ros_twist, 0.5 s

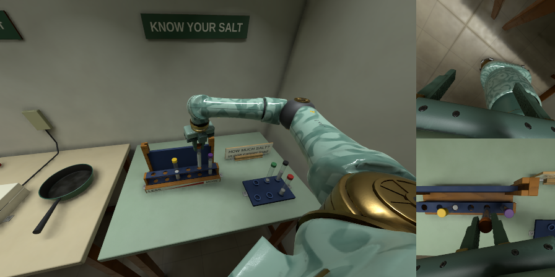R 518 -303 1022, 19 -5 -98, -25 -97 0, 22. L 278 239 761, 0 0 -100, 0 -100 0, 110. Base. Head -38 37. Camera 126 -53 1417, 63 -49 -60, -61 -79 0

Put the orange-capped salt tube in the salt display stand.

right_twist: {linear: {x: 0.006, y: 0.002, z: -0.001}, angular: {x: 0.00, y: 0.00, z: 0.00}}
right_gripper: {position: 0.018}
left_twist: {linear: {x: 0.000, y: 0.000, z: 0.000}, angular: {x: 0.00, y: 0.00, z: 0.00}}
left_gripper: {position: 0.110}
cmd_vel: {linear: {x: 0.000, y: 0.000}, angular: {z: 0.000}}
head: {pan: 0.00, tilt: 0.00}
